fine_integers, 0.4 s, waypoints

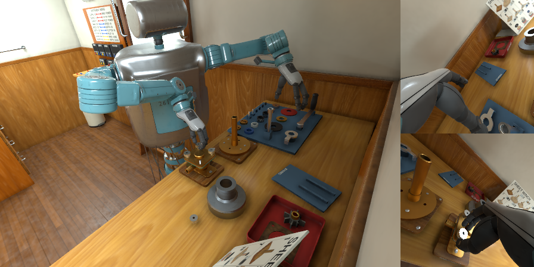R 356 9 943, 0 -1 -100, 99 16 0, 31, tips 15 24 124, 24 69 125, 6 70 125. L 444 357 1052, 0 0 -100, -100 0 0, 96, tips 15 12 123, 24 -106 124, 6 -106 125. Base. Camera 959 -231 1397, -78 33 -54, 44 89 -9
35567,856,94326,20305,23935,-70,3088,1530,2388,12417,2419,6933,12546,635,7018,12493,44410,35675,105183,22135,-22241,34,9600,1465,1207,12303,2410,-10593,12424,636,-10627,12512,0,0,0

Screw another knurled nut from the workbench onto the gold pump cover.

35408,793,93920,8149,30348,-157,2789,1530,2588,12417,2419,6633,12546,635,6818,12493,44421,35667,105196,22140,-22240,14,9600,1470,1209,12318,2417,-10539,12432,632,-10648,12509,5,-4,-1
